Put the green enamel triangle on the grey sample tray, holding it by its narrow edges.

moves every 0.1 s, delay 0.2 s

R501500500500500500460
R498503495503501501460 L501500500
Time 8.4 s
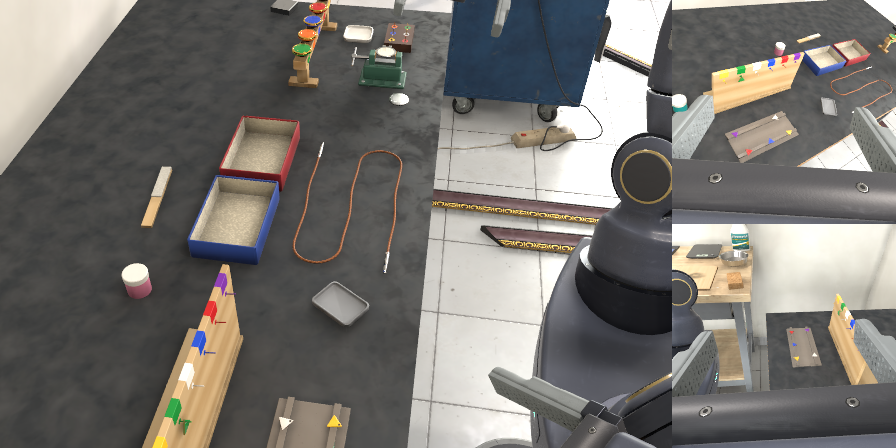C544 R529607449475523406403489523110e608573464 L513611312443542571571481568110e604572322

R494509489507502501460
R489517480511503502460 L501499499
R484524473515503503460
R481527469518503504460
R480528468519504504471
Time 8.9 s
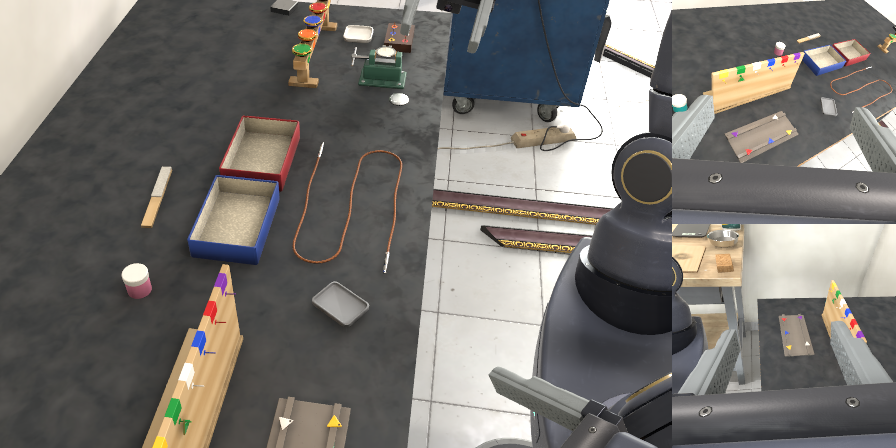C544 R526612443471532410404484525066e609573462 L513611312443542571571481568110e604572322

R479529467519503505500
R478530466519503506500
R478530466518502507500
R478530465518501508500
R476531464517500510500
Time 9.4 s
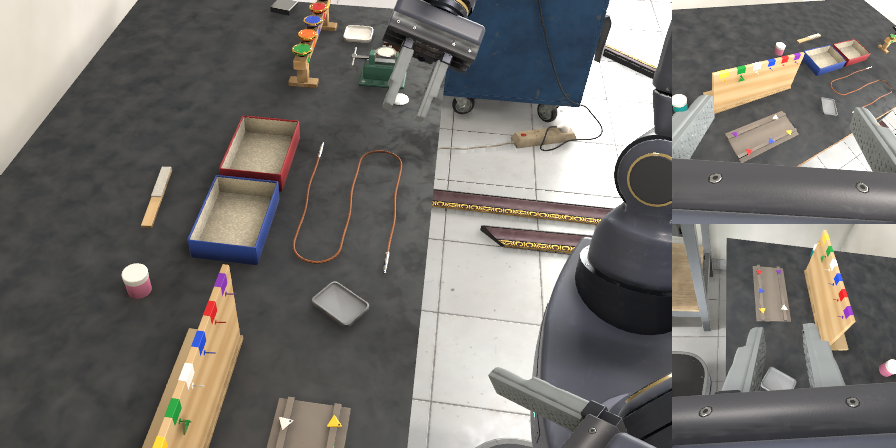C544 R515627426463557426408468521030e611572460 L513611312443542571571481568110e604572322

R475531464516500511500
R475530464514500512500
R475530462513500514500
R474529461511500515500
R474527463509500516500
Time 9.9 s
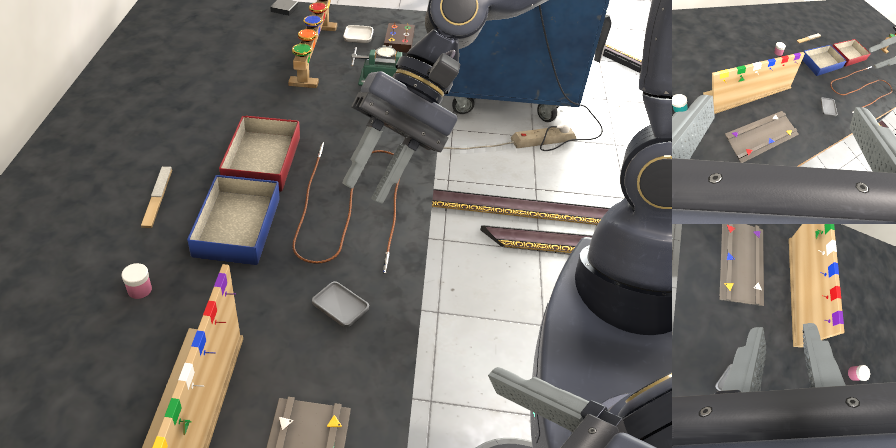C544 R502644408452567444416447509030e600573465 L513611312443542571571481568110e604572322

R474527462508499518500
R475526463506499519500
R475525463505500520500
R475524466504501519500
R475522467503501520500
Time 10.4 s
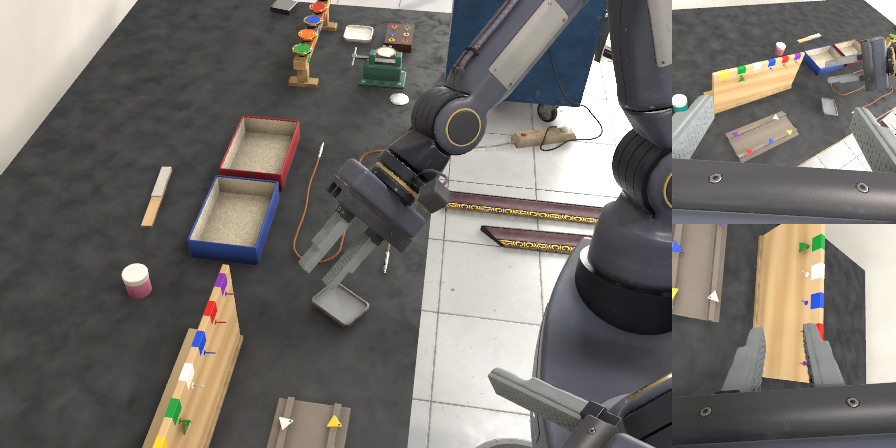C544 R488658388433557452435424499030e577575456 L513611312443542571570481568110e604572322

R476520469501502520500
R476519470500502520500
R476518470500503519500
R476517471500503519500e462535453
R477515470499504520500
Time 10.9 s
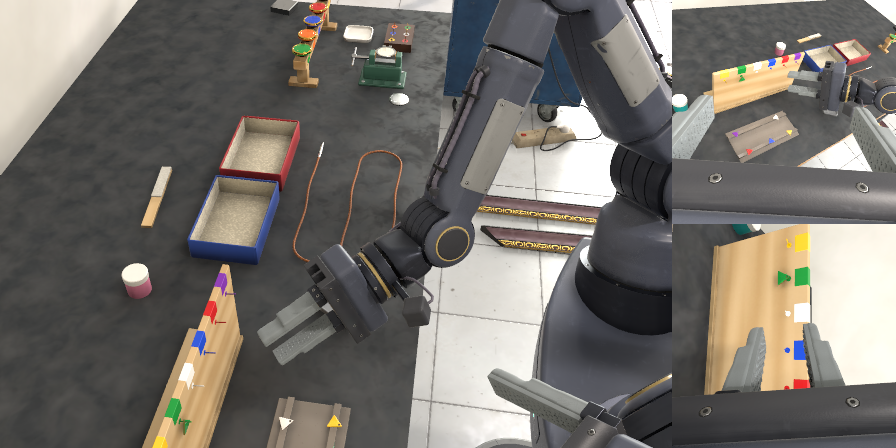C544 R477667372418535455462407497030e554583434 L513611312443542571570481568110e604572322

R480513474499504518500
R484510481499503514500
R489506487499502510500
R494503492499501506500
R498501496
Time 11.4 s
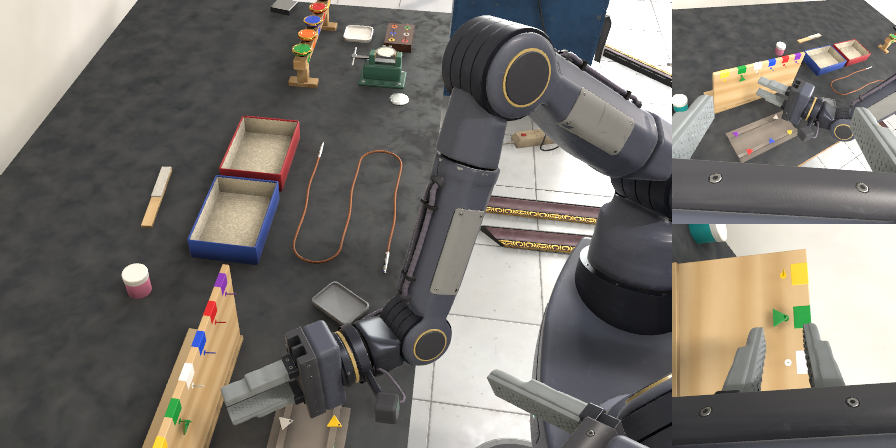C544 R465675357409506460494400500030e538601414 L513611312443542571570481568110e604571322

hold
hold
R501499501
hold
hold
R502498501
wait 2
R501499501
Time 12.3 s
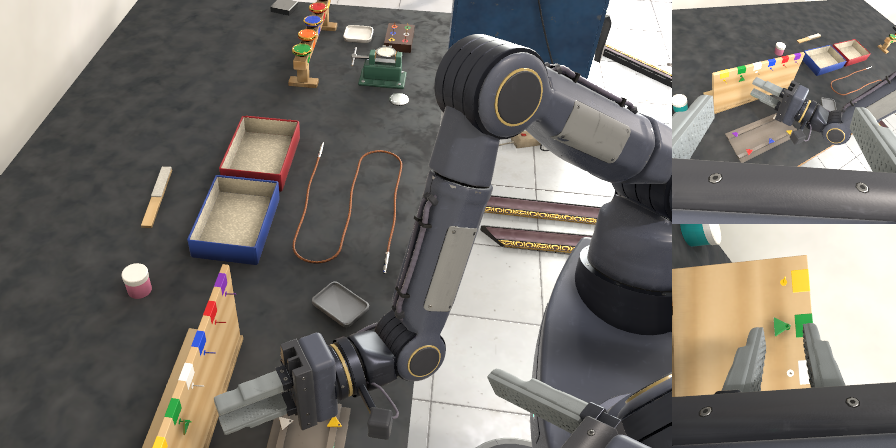C544 R463676356408503460497400500030e536605411 L513611312443542571571481568110e604571322

hold
R499499500
R493500497500501501500
R487500495
R484500493
R485500494
R488500495
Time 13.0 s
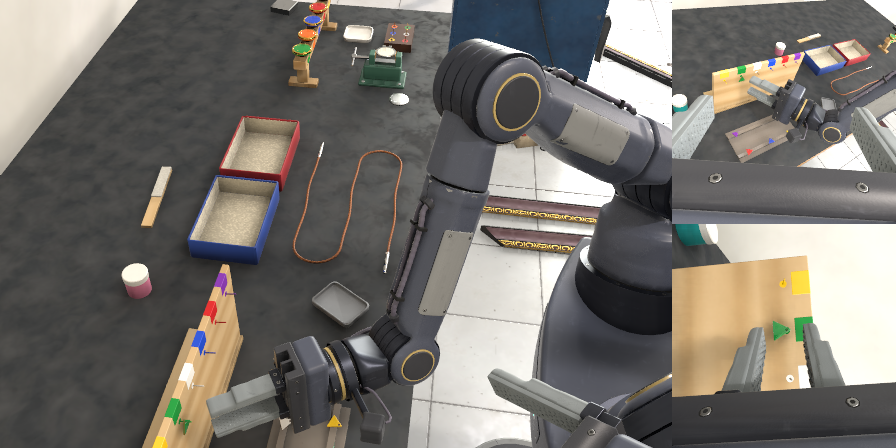C544 R460676355408502461498400500030e536607410 L513611312443542571571481568110e604571322

R493500497
R497499499
hold
R501499501
hold
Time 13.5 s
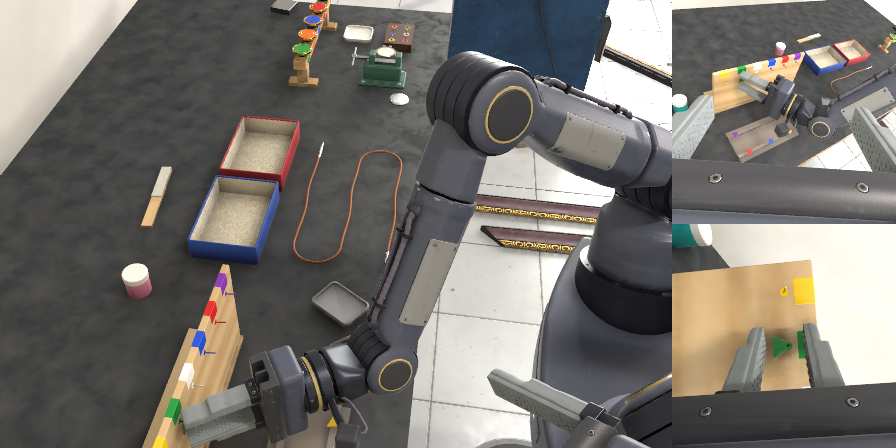C544 R455676352408502461498400500030e534609409 L513611312443542571571481568110e604571322

hold
R501499501500500500482
hold
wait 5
R503498500500500500495
R505498500
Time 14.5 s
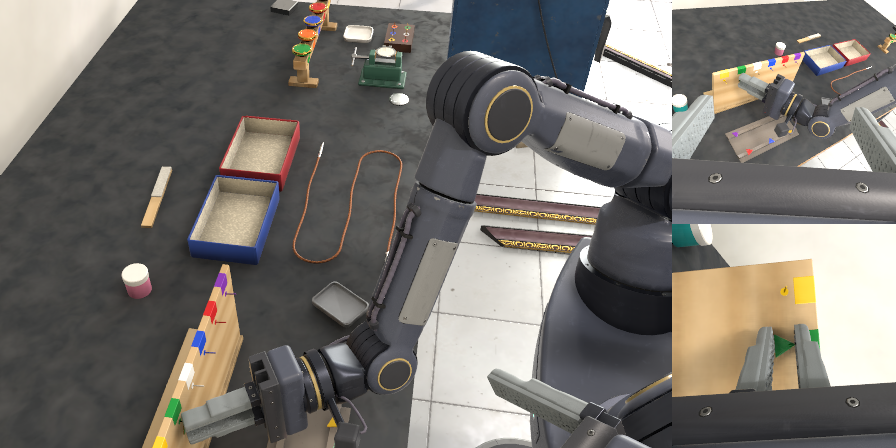C544 R455676352408502461498400500016e534609409 L513611312443542571571481568110e604571322

R508497499
R509497499
R510496499
R510497499
R508498499e504497495
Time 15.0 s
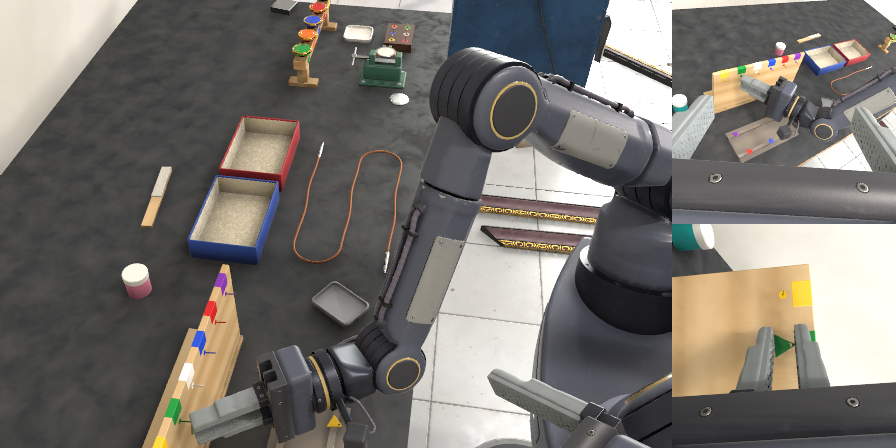C544 R457675352408502461497400500016e535608409 L513611312443542571571481568110e604571322

R505498500
hold
hold
R502500502499501500500
R506499506497502497500
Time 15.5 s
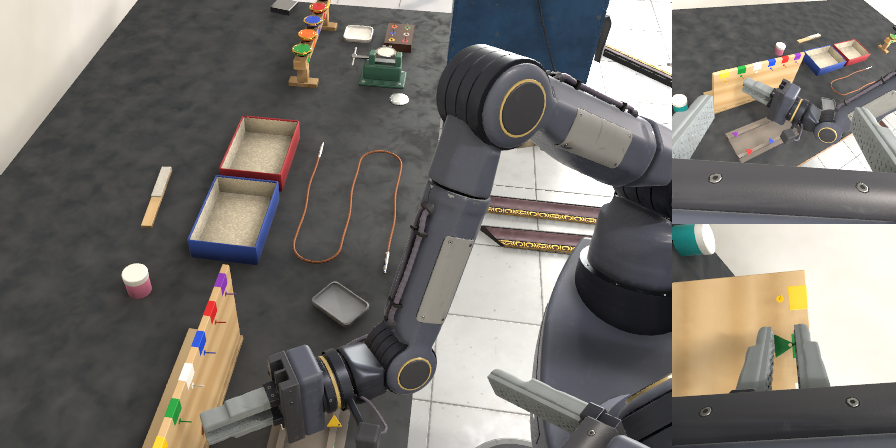C544 R460675351408502461498400500016e537606408 L513611312443542571571481568110e604572322

R511498511495504494500
R516498519492506490500
R519500525490508488500
R519501527489509487500
R518502528489510486500
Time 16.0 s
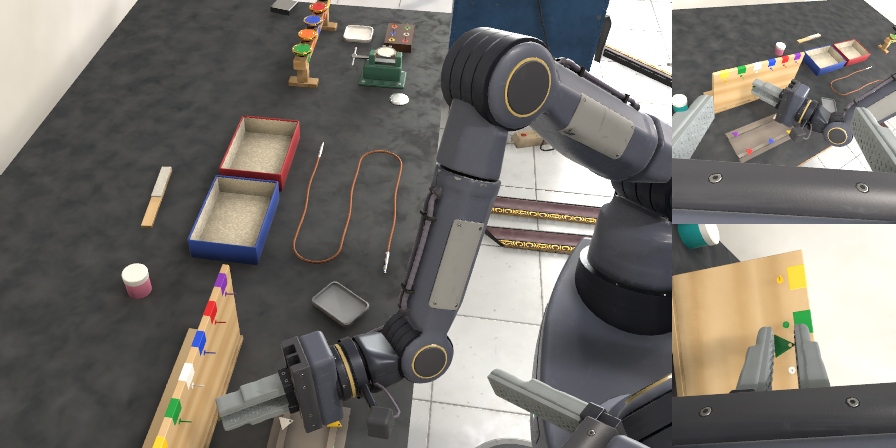C544 R465675357406509467487401510016e538603411 L513611312443542571571481568110e604572322

R518504529488510485500
R517504529488509486500
R516505530488509486500
R516506531489509486500e511486523
R516506530489509486500
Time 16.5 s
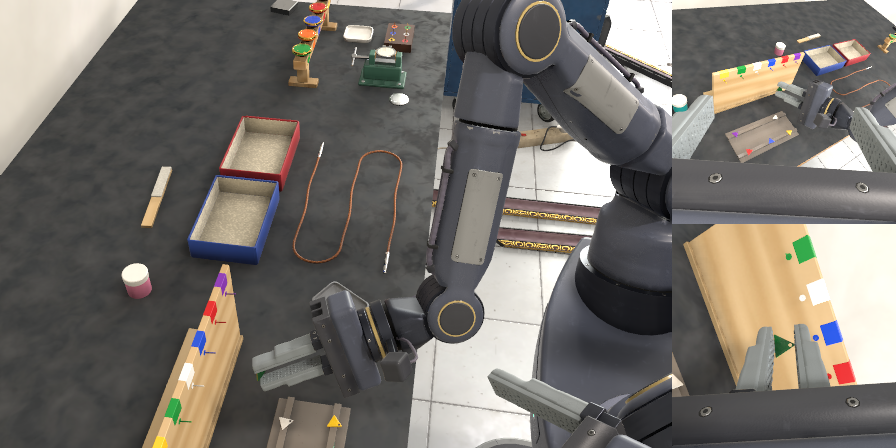C544 R473676370406525478469410530016e541595422 L513611312443542571571481568110e604572322

R516506530489509486500
R515507530488510486500
R515508530488509486500
R514509530489509486500
R514509530489509486500
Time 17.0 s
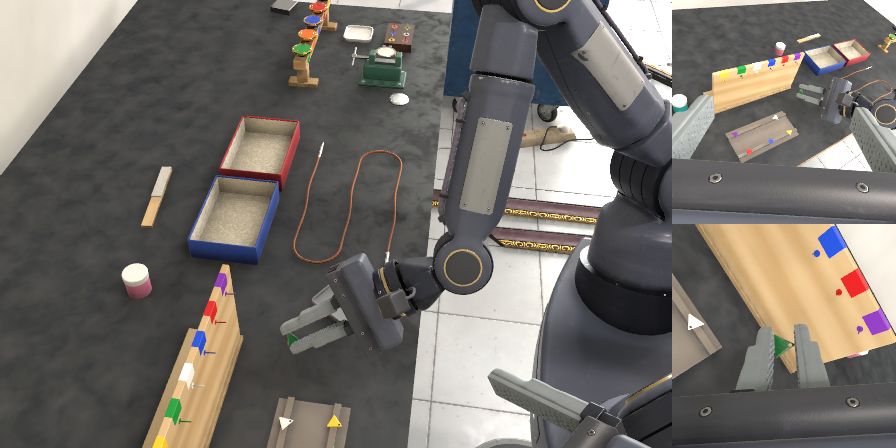C544 R480680385412545486455429554016e547589435 L513611312443541571571481568110e603572322

R514510530488509486500
R514510530488509486500
R514511529489509486500
R514512529489509486500
R513513529489509486500
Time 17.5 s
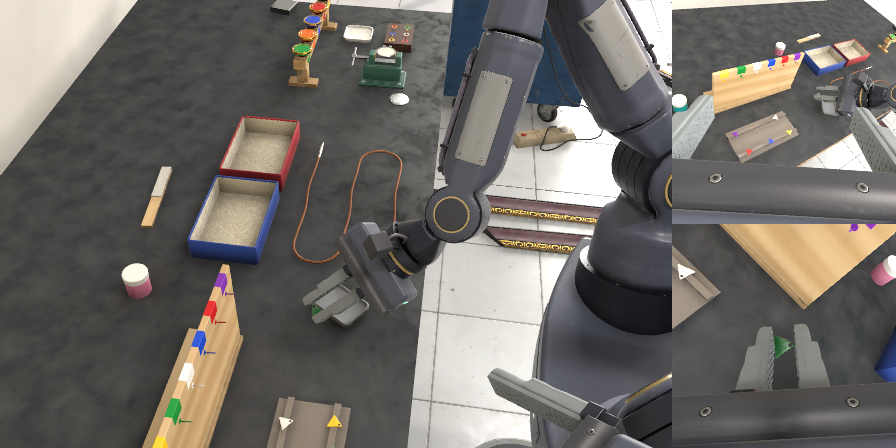C544 R488686402425565488451457576016e554585449 L513611312443542571571481568110e603572322

R513514528489509486500
R513516527489509486500
R512518526489509486500
R509517521490507488500
R507513515493505491500
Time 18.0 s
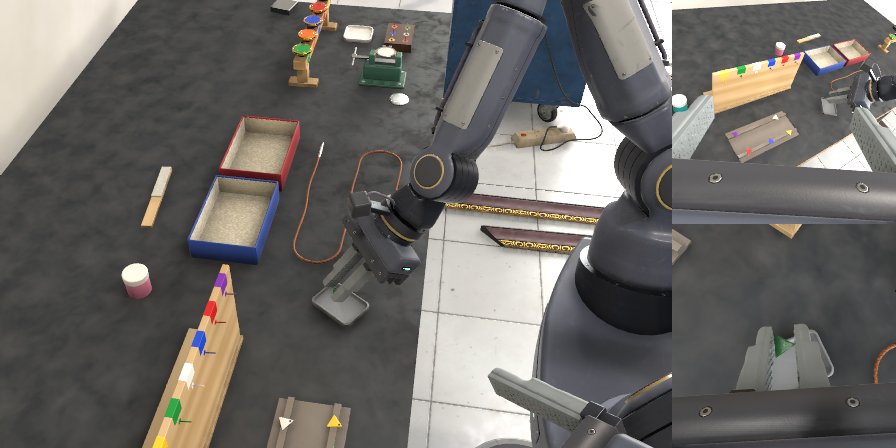C544 R495694417441579484457486589016e561584459 L513611312443542571571481568110e603572322

R505510509496504494500
R503505504498502497500
R502502502
hold
hold
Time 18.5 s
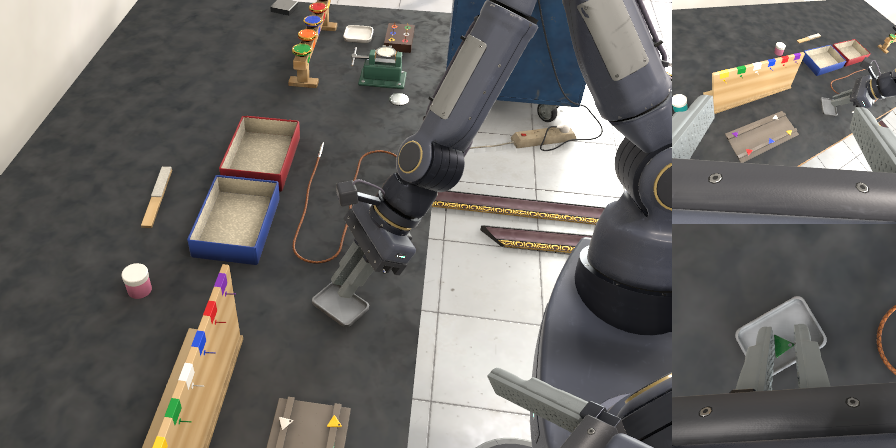C544 R497699422450584480463499593016e561585460 L513611312443542571571481568110e604572322

R501500500
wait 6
R501500499
hold
hold
hold
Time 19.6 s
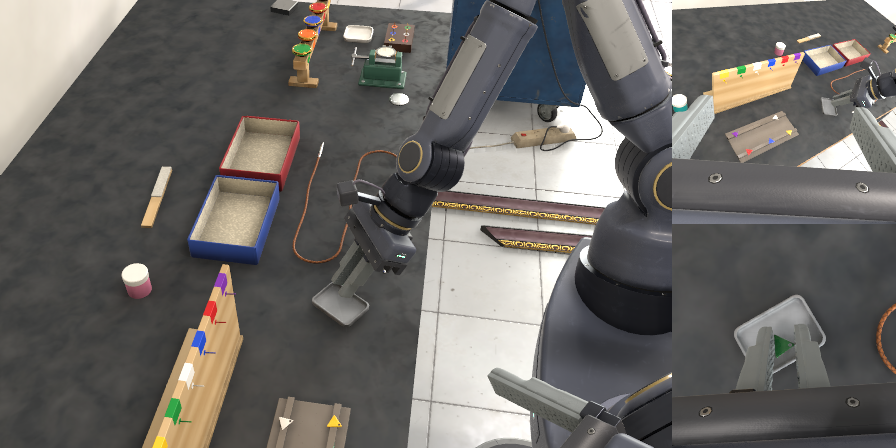C544 R497699422450584480463500593016e560585461 L513611312443542571571481568110e604572322

R498502498
R496506496
R497510495
R499512497
R500510498499500500500
R500506500
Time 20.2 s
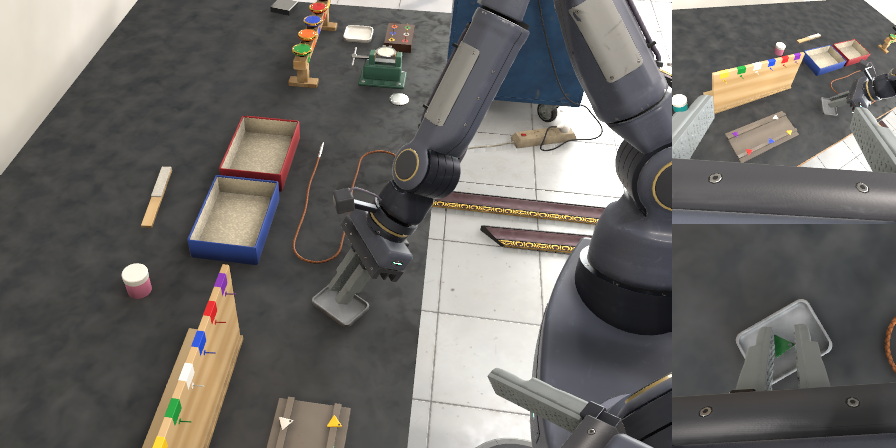C544 R496702421450584480463500593016e557587462 L513611312443542571571481568110e604572322

R500503500
hold
R501500500
hold
hold
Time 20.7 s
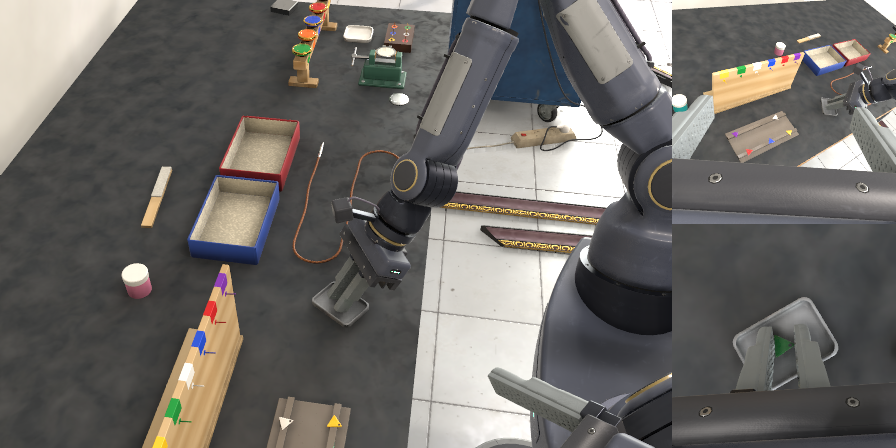C544 R495705420450584480463500593016e555591465 L513611312443542571571481568110e604572322

R501500500500500499516
hold
hold
hold
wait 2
R501497501
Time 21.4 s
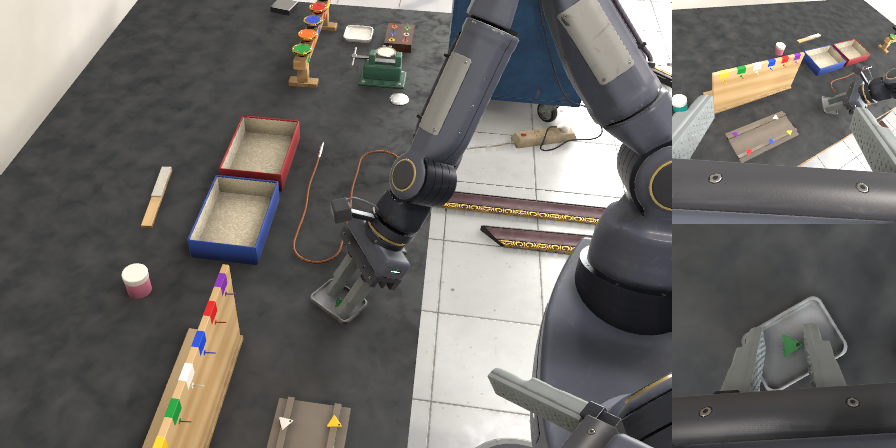C544 R495705420451585480463501593032e555591464 L513611312443542571571481568110e604572322

R502491501
R504483502
R509475503
R514470505
R518468506
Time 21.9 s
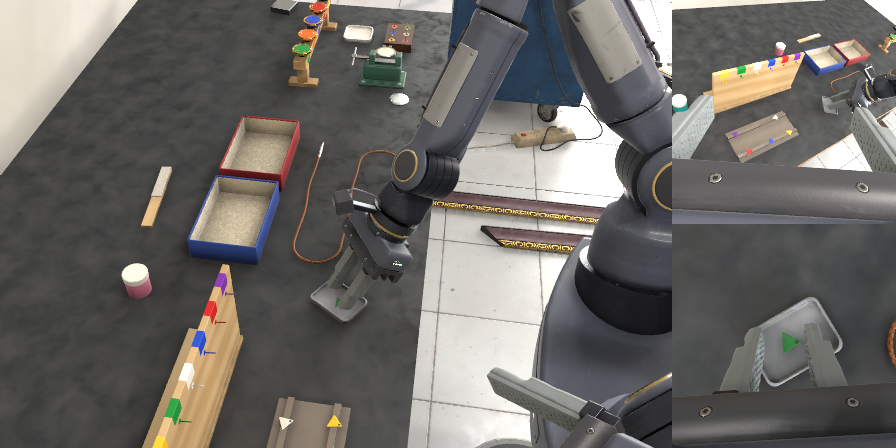C544 R496701421451585480463501593032e558587461 L513611312443542571571481568110e604572322

R520469507e540471460
R520473507e538479470
R518481508e529487482
R510490505e517493489
R504496502e506497495
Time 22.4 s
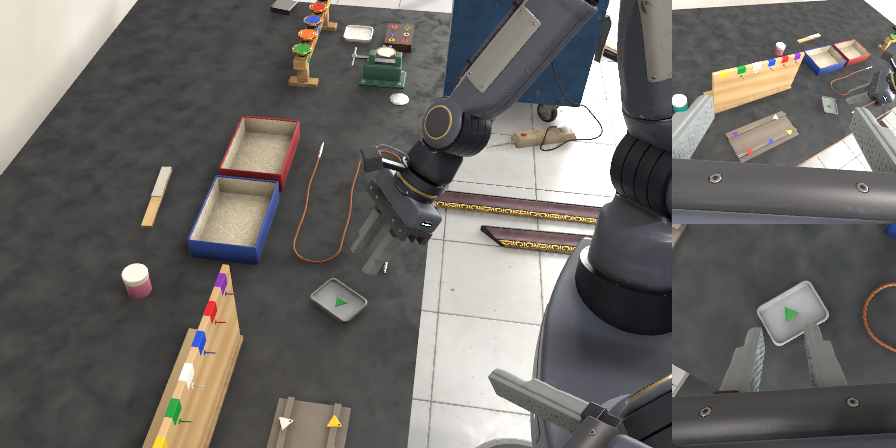C544 R505686424450584479462501593032e577572445 L513611312443542571571481568110e604572322

Re500500498
hold
hold
hold
hold
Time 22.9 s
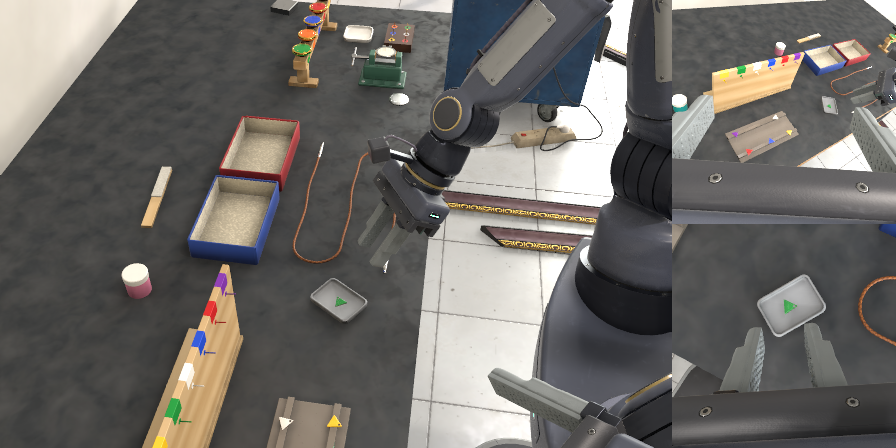C544 R507684425451585479463501593032e581571442 L513611312443542571571481568110e604572322

hold
hold
hold
hold
hold
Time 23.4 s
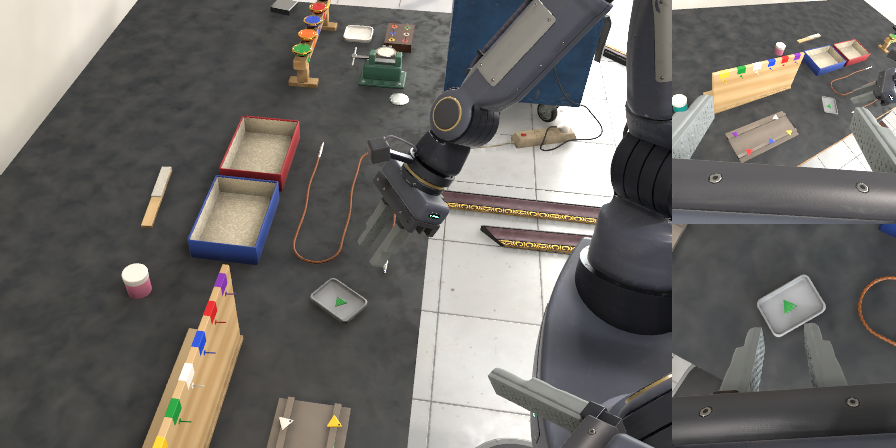C544 R507684425451585480463501593032e581571442 L513611312443542571571481568110e604572322

done
